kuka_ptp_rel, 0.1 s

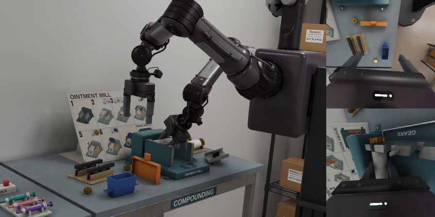R joints 104 3 -125 101 -69 -32 112, 532 -34 93, 65 -14 -74, -73 15 -67, 39. L joints 143 46 -138 110 -73 30 -142, 459 272 251, 0 -1 -100, -96 27 0, 110. Torso joints 804. Base. Camera -428 1528 549, 52 -84 -17, -84 -54 8

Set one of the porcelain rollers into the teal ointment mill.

R: PTP_REL {A1 -0.32, A2 -0.25, A3 -0.10, A4 -0.32, A5 0.08, A6 -0.15, A7 0.01}
R: GRIP(35.0)
